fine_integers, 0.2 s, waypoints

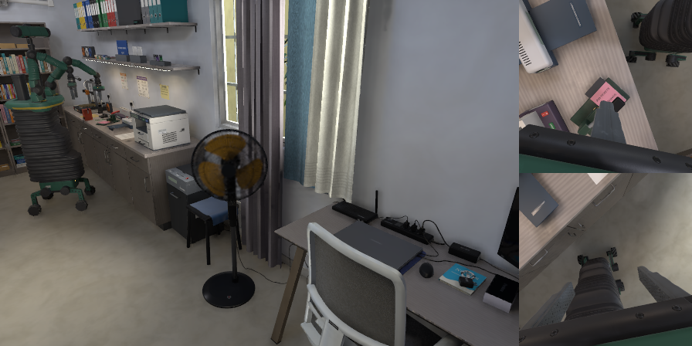R 359 -128 1206, 0 0 -100, 0 -100 0, 110. L 496 351 1107, 0 0 -100, -99 13 0, 0. Base. Camera 1363 -3883 1740, 21 91 -37, 97 -23 0
35908,-12757,120627,31403,2,-34,11000,49592,35067,110675,20697,-23592,-34,0,0,0,0

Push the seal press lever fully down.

35897,-12777,120626,31408,1,-26,11000,48647,36306,109210,23499,-20782,-33,0,1,-21,-2
